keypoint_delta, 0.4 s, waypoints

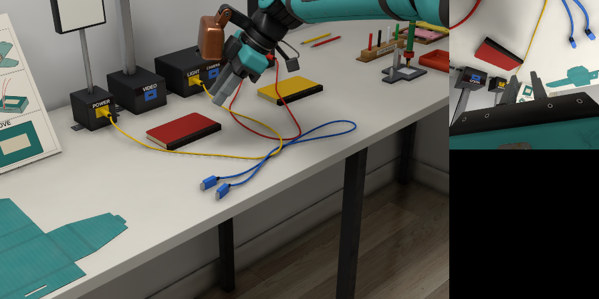R -30 476 1094, -60 80 -2, 18 10 -98, 27. Camera 600, -2 48 88, 100 3 0

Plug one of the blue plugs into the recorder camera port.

R501513419492496436534504457
